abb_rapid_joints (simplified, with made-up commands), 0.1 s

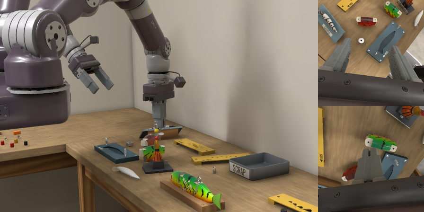R joints -36 58 8 72 0 42 -84, 466 107 112, 0 -1 -100, -86 -51 1, 2. L joints 53 28 29 101 55 55 26, 370 353 200, 41 -57 -71, -82 -58 -1, 71. Torso joints 856. Base. Camera -142 -1259 446, 40 90 -18, 91 -41 -3
T_ROB_R: MoveAbsJ [-36.1,58.5,7.5,72.2,-0.2,42.0,-84.2], v10, fine, tool0;
T_ROB_R: g_MoveTo 1.8;
T_ROB_L: MoveAbsJ [53.2,27.9,29.1,100.5,55.3,54.9,25.8], v10, fine, tool0;
T_ROB_L: g_MoveTo 71.0;
Set_torso [855.7];
Set_base [0.0,0.0,0.0];

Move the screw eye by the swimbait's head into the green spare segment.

T_ROB_R: MoveAbsJ [-36.0,59.3,7.2,71.3,-0.2,42.4,-84.3], v40, fine, tool0;
T_ROB_R: g_MoveTo 0.0;
Set_base [0.1,-0.1,0.0];
